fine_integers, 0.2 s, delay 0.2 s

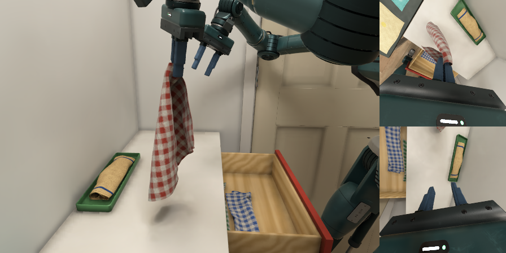R 538 -160 1122, 40 22 -89, 78 43 46, 40. L 570 126 1148, 13 -16 -98, 50 -84 20, 2. Base. Camera 481 665 1208, 11 -94 -32, -99 -11 0
53834,-16024,112201,14434,24438,5974,4040,57046,12607,114827,28465,7812,1225,190,0,0,0

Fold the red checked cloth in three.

53828,-16039,112162,14436,24439,5974,4040,57135,13063,114743,27115,10634,-6,0,4,0,0
